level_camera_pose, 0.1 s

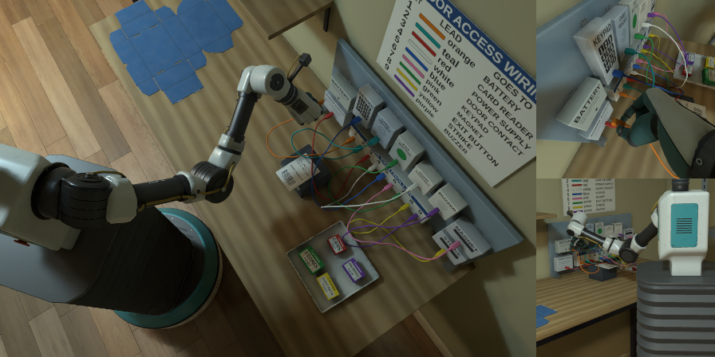R 98 1043 631, 33 79 51, 60 25 -76, 1, tips 16 35 124, 16 56 125, 6 45 63, -10 43 55, -22 42 51. Base. Camera 1216, -4 93 36, 100 5 0
R525761408533579551560525424001t500500500i500500500m500500500r500500500l500500500 B500500500

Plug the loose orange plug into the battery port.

R530762409536579549553526419000t504523490i505478489l501499501
